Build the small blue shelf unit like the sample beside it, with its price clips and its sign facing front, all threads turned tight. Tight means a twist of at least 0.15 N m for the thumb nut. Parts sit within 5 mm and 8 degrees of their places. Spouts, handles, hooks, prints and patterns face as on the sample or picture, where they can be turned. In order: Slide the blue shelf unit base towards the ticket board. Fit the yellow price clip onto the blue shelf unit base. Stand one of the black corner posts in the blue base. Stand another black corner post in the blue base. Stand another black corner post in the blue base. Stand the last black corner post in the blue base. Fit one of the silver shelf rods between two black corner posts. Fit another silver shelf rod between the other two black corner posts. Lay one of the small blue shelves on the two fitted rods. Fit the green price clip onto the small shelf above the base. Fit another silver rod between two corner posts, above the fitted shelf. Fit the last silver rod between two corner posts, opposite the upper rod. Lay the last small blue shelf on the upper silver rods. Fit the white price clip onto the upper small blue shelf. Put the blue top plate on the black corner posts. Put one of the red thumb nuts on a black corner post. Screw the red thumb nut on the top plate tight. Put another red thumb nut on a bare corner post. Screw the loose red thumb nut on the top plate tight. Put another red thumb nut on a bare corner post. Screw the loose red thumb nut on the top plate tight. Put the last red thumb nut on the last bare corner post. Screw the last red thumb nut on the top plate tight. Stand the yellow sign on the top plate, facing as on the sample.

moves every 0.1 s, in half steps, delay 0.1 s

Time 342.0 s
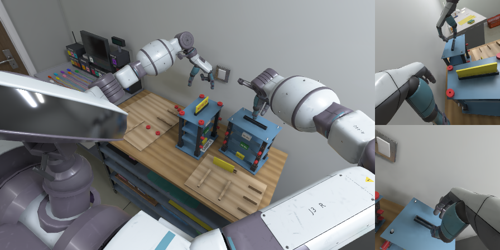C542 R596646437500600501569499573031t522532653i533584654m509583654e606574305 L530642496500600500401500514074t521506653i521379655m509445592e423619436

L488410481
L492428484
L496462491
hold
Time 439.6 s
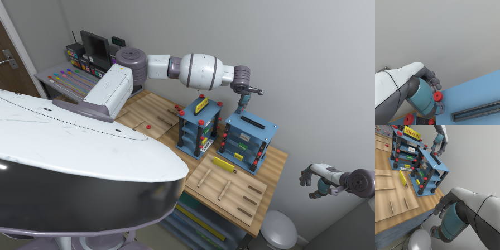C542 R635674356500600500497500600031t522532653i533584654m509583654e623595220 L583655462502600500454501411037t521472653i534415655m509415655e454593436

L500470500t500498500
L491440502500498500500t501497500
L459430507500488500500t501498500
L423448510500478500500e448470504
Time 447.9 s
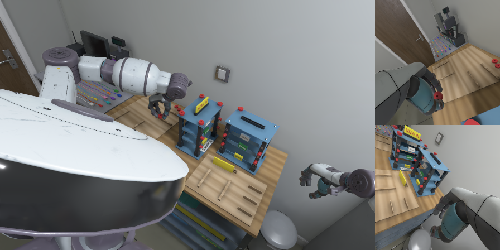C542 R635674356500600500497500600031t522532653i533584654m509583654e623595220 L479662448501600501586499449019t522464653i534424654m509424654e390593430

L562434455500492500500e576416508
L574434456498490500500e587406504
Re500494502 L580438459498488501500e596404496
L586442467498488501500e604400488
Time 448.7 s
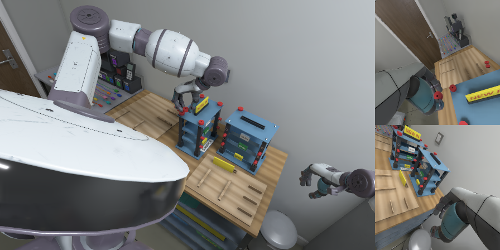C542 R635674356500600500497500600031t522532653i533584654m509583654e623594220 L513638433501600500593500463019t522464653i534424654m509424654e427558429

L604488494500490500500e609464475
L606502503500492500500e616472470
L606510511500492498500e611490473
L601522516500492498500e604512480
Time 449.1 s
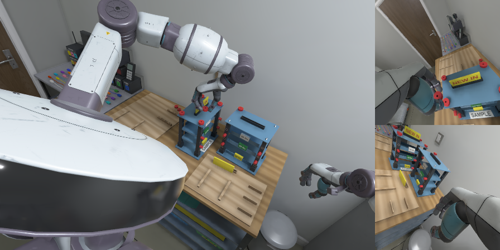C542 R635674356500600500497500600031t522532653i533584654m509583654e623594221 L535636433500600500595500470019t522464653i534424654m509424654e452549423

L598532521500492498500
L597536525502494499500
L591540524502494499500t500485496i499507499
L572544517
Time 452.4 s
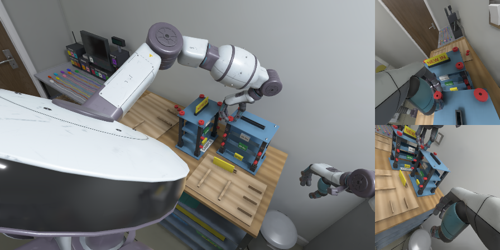C542 R635674356500600500497500600031t522532653i533584654m509583654e623594220 L566654439502600500598498478019t521464653i534424655m509424654e487565417

hold
hold
hold
hold
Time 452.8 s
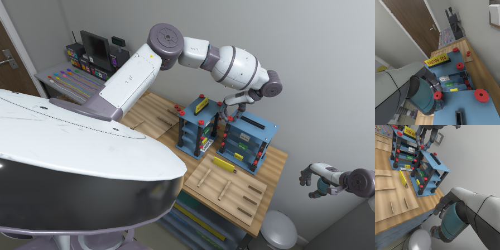C542 R635674356500600500497500600031t522532653i533584654m509583654e623594221 L566655440501600500598499478019t521464653i534424654m509424654e488565417

hold
hold
hold
hold
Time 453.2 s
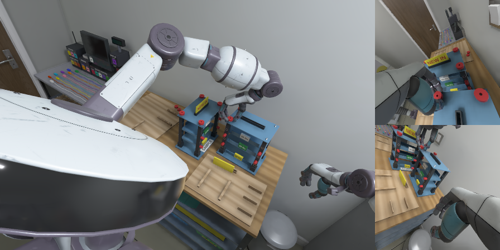C542 R635674356500600500497500600031t522532653i533584654m509583654e623594220 L566655439501600500598499478019t521464653i534424654m509424654e488565417

L500500500500522500500
L500500500500546500500
L498498500500574500500e461468507
L498498500500594500500
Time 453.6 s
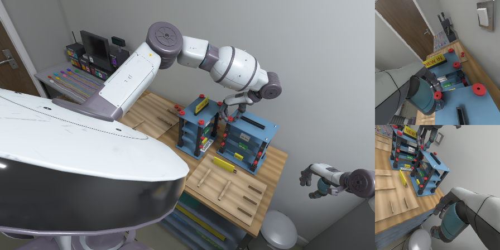C542 R635674356500600500497500600031t522532653i533584654m509583654e623594220 L566655440501600500593499463019t522464653i534424655m509424654e486563418

L499498498500602500500e426480525
L499498498500604498500e407498537
L498500500499606498500
L498500500499606498500e384530546
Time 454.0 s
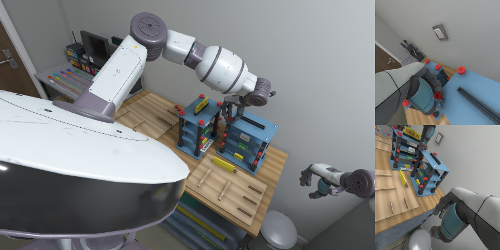C542 R635674356500600500497500600031t522532653i533584654m509583654e623594220 L566655439500600500544500410019t522463653i534424655m509424654e471559423

L498500500500606498500
L498498500499604498500e383532534
L498498500499600498500e390522523
L498500500499596498500
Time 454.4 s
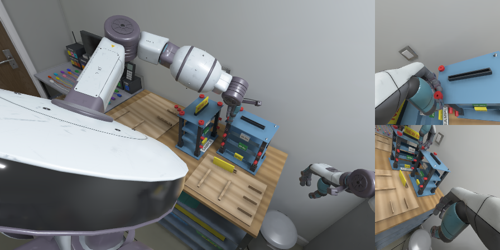C542 R635674356500600500497500600031t522532653i533584654m509583654e623594220 L566655439500600500469500405019t522463653i535424655m509424654e448565431

L498498500497588497500e421530514
L498498501497576497500
L500498502497568497500e457520506
L500498502499564498500
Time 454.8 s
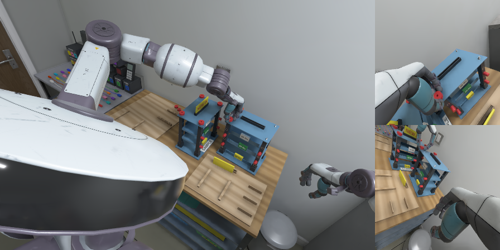C542 R635674356500600500497500600031t522532653i533584654m509583654e623594220 L565655439500600500418500443019t522463653i535424655m509424654e432570433

L500498502499560498500
L502498500496560499500e482560514
L502498500496560499500t499486496i498508498m500506498e490586518
L500500502496560499500
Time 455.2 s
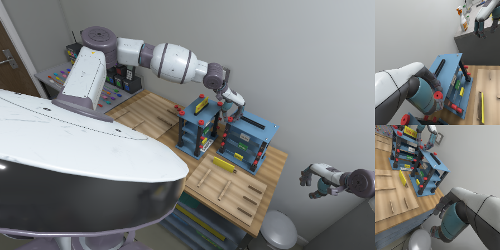C542 R635674356500600500497500600031t522532653i533584654m509583654e623594220 L565654439500600500401500486019t522463653i535424655m509424654e428577435

L500498502498564500500
L500498500498568500500
L502498500498572500500
L502498500500580502500
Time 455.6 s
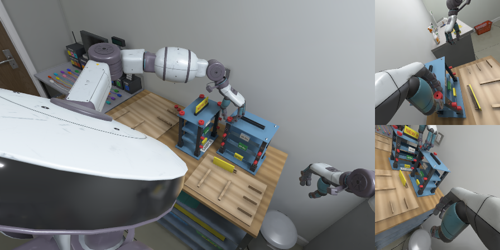C542 R635674356500600500497500600031t522532653i533584654m509583654e623594221 L565654440501600500405501532019t521463653i534424655m509424655e430591438

L502498500500588502500e585526498
L502498500500566502500
L502498499500530502500
L499498498500508502500
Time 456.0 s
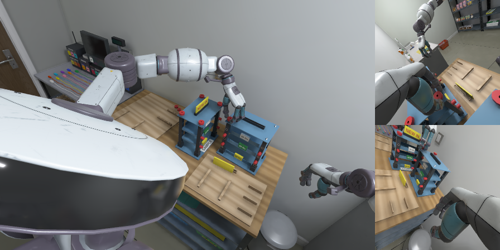C542 R635674356500600500497500600031t522532653i533584654m509583654e623594221 L565655440501600500437501578019t521463653i534424655m509424655e443598438

hold
hold
L500498500
Lt501487497i499507498
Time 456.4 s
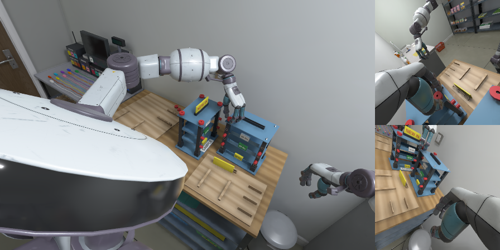C542 R635674356500600500497500600031t522532653i533584654m509583654e623594220 L565655440501600499440501580019t521463653i534424655m509423655e445598438

Lt500494499i500503499m500503499
L500496500t499500500i500499500m500499500
L500494500t500501500
L500494500m500499500
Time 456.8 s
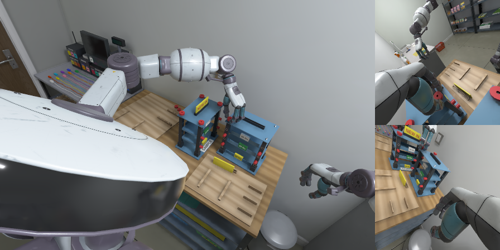C542 R635674356500600500497500600031t522532653i533584654m509583654e623594220 L565654440501600499440501580021t521464654i534423655m509423655e445598438

L500494500t500501500i500499500m500499500
L500496500t500502500i500498500m500498500
L500498500500484500500t500505499i500493499m500493499
L500500500500460500500i499493500e458486502
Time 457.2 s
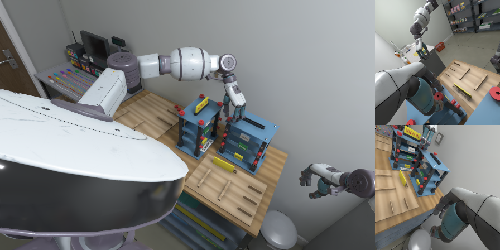C542 R635674356500600500497500600031t522532653i533584654m509583654e623594220 L565653440501600499440501580024t521466654i534421655m509421655e445598437

L498500501500440500500t501503500m500495500
L496498499500428500500t501500500
L496500499500422498500e436464499
L499498498500426498500t500499500
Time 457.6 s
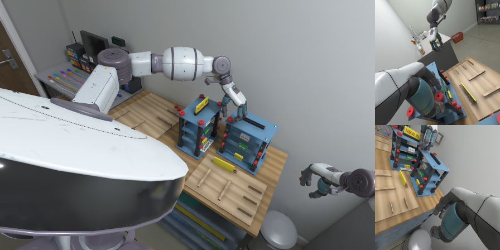C542 R635674356500600500497500600031t522532653i533584654m509583654e623594221 L565653440499600499414500550035t521470653i533415655m509415655e435594438

L500500498500434498500
L502498499500438498500e475456492
L500500500502438499500
L498500500502438499500
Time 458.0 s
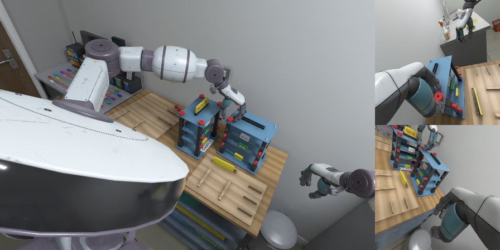C542 R635674356500600500497500600031t522532653i533584654m509583654e623594220 L565653440500600499400500502034t521469653i533415655m509414655e427585437

L499504498500436500500e502492499
L500500498500432500500e512512503
L502500500502428500500
L502502500502422500500
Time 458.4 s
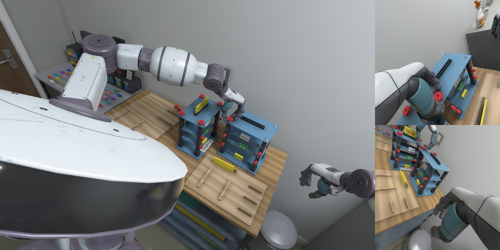C542 R635674356500600500497500600031t522532653i533584654m509583654e623594221 L565653439501600498410500456034t521469653i533415655m509414655e427582436

L502498500502414500500e563476495
L502500499501406502500
L502500499503398503500e604480488
L502502499503392503500e615484482
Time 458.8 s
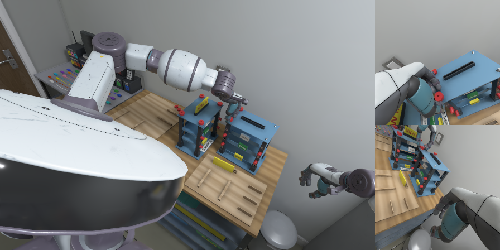C542 R635674356500600500497500600031t522532653i533584654m509583654e623594221 L565653439502600498453499412034t521469653i533415655m509414655e439579436

L502500500501388504500
L502500500501388504500e620496473
L502504500501388504500e618478462
L500500500501388504500e615452449
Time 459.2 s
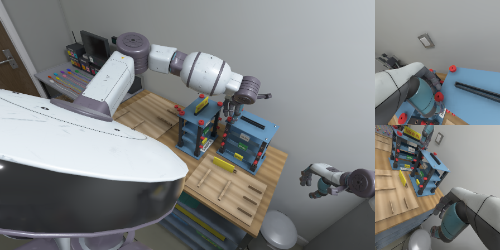C542 R635674356500600500497500600031t522532653i533584654m509583654e623594221 L566654439503600499532498405034t521469653i533415655m509414655e461578432

L502492500501388504500e604444443
L500496500501390504500e588470451
L500500500499424504500e559486467
Le527484480
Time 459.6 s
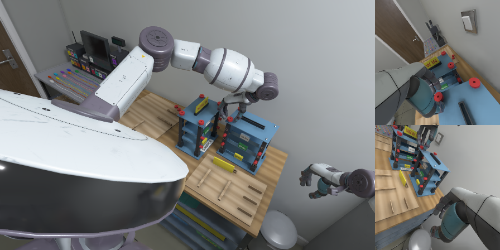C542 R635674356500600500497500600031t522532653i533584654m509583654e623594221 L566654439502600501591498458034t521469653i533415655m509414655e482569422

L498500501500494502500
hold
hold
hold
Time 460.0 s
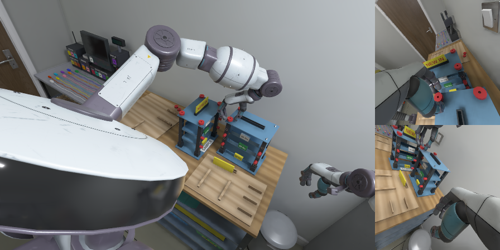C542 R635674356500600500497500600031t522532653i533584654m509583654e623594221 L565654440501600500596499472034t521469653i533415655m509414655e485567419

L502500500
hold
hold
hold
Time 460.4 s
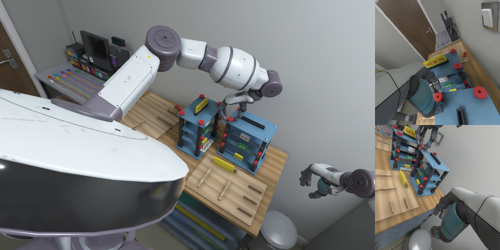C542 R635674356500600500497500600031t522532653i533584654m509583654e623594220 L566654440501600500596499471034t521469653i533415655m509414655e485567419

hold
hold
L500500498
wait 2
L500502500t500499500i500503500m500502500
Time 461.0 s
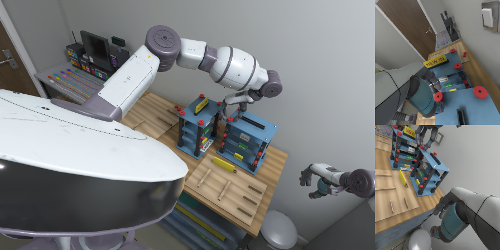C542 R635674356500600500497500600031t522532653i533584654m509583654e623594221 L566654439501600500596499471034t521469653i533415655m509414655e485567419

L500506498t500496500i500506500m500505500
L500508498t500495500i500507500m500506500
L500506498i500507500m500506500
Lt500496500i500507500m500506500
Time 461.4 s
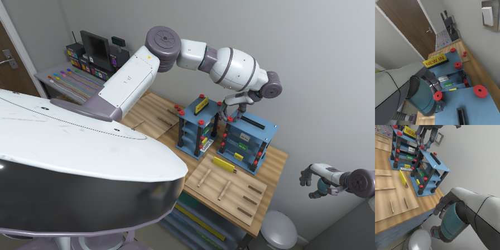C542 R635674356500600500497500600031t522532653i533584654m509583654e623594221 L566655439501600500596499471025t521465653i533420655m509419655e486568419

L500502500t500496500i500502499m500506499
Lt500501500m500506500
L502502500500504500500t500499500i500504499m500501500
L502500500500522500500t500493498i499507499m500502499
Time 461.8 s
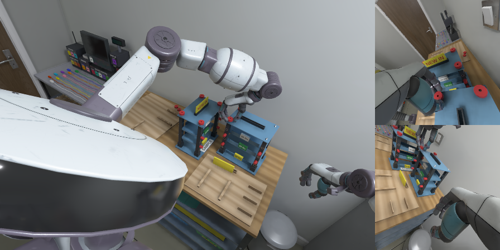C542 R635674356500600500497500600031t522532653i533584654m509583654e623594221 L566655439501600500596499471022t521465654i534422655m509425655e486568419

L500500500500544500500t501488497i499509498m500504497e479478503
L500500500500572500500t501484496i499510497m499506497
L500500498500594500500e443466513
L500498498500602498500
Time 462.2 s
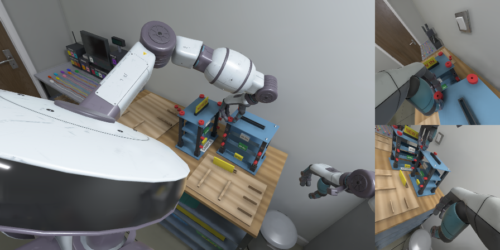C542 R635674356500600500497500600031t522532653i533584654m509583654e623594220 L566655439501600500577499436018t521463653i534424655m509425654e481565420

L499498498500604498500e414474523
L497502497498604500500t501487496e399504535
L499500498498606500500
L498500500499606498500
